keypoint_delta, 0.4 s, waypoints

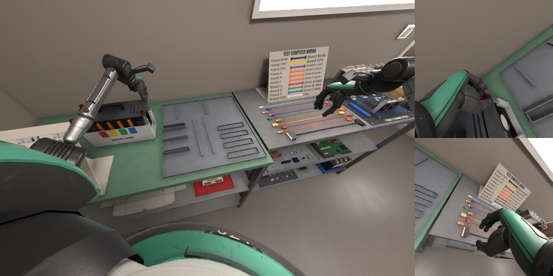R 433 335 418, 1 100 0, 2 0 100, 28, tips 15 25 124, 24 68 125, 7 68 125, -10 40 66, -21 39 60. L -312 388 588, -1 100 1, 22 1 -98, 9, tips 16 -33 125, 23 -57 125, 7 -59 125, -10 -43 56, -22 -42 51. Base. Head 17 49. Camera 571, -1 77 64, 100 1 0

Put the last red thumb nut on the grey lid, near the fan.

R499500501500499504501499495t500500500i500499500m500500500r500500500l500500500 L500504501497500509501500491t500487496i499504499m499507497r500500500l500500500 B500500500 E500499
